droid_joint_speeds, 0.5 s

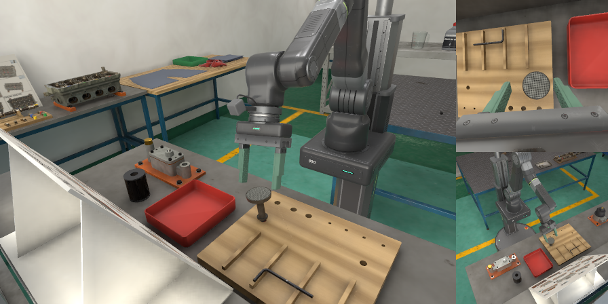R joints -6 31 84 9 41 0, 633 23 121, 39 15 -91, 4 -99 -15, 72. Torso joints 441. Base. Camera 1056 329 465, -65 -60 -46, -65 76 -7

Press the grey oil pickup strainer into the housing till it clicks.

[0.00, 0.03, 0.05, 0.00, -0.11, -0.04, 0.34, 0.000, 0.000, 0.000, 0.000]
